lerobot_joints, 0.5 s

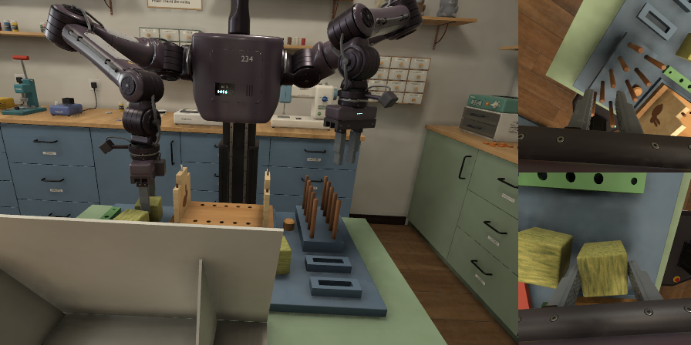R joints 110 40 -126 110 -64 6 59, 444 -186 67, 1 0 -100, -99 -15 -1, 58. L joints 138 50 -135 109 -76 25 -11, 461 284 214, 0 0 -100, 48 -88 0, 28. Torso joints 724. Base. Camera 1146 89 409, -94 0 -33, -2 100 5
{"right_j1.pos": 109.6, "right_j2.pos": 40.1, "right_j3.pos": -125.5, "right_j4.pos": 110.3, "right_j5.pos": -63.7, "right_j6.pos": 5.9, "right_j7.pos": 58.7, "right_grip.pos": 53, "left_j1.pos": 137.8, "left_j2.pos": 49.9, "left_j3.pos": -134.7, "left_j4.pos": 108.7, "left_j5.pos": -75.8, "left_j6.pos": 25.3, "left_j7.pos": -11.2, "left_grip.pos": 25, "t1.pos": 724.2, "forward.pos": 0.0, "left.pos": 0.0, "turn_left.pos": 0.0}

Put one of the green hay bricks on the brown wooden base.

{"right_j1.pos": 112.6, "right_j2.pos": 41.1, "right_j3.pos": -123.7, "right_j4.pos": 111.9, "right_j5.pos": -66.7, "right_j6.pos": 8.5, "right_j7.pos": 59.3, "right_grip.pos": 41, "left_j1.pos": 137.1, "left_j2.pos": 50.4, "left_j3.pos": -133.6, "left_j4.pos": 108.6, "left_j5.pos": -76.7, "left_j6.pos": 25.0, "left_j7.pos": -3.7, "left_grip.pos": 25, "t1.pos": 724.2, "forward.pos": 0.0, "left.pos": 0.1, "turn_left.pos": 0.0}
